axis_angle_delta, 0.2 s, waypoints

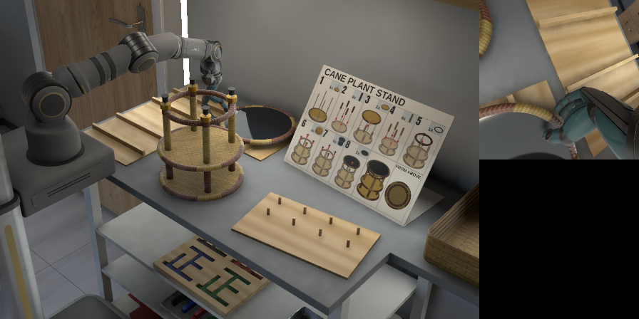R 611 -72 40, 23 -63 -74, -26 69 -67, 35, tips 12 15 105, 18 63 105, 3 63 105. Base. Camera -665 -1313 1005, 62 57 -53, 68 -74 1

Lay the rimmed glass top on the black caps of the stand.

position: 0.3 -1.0 -0.6; rotation: -0.46 -0.19 0.87 0.1; thumb: 0.0 0.0 0.0; index: 0.0 0.0 0.0; middle: 0.0 0.1 0.1
base: 0.0 0.0 0.0
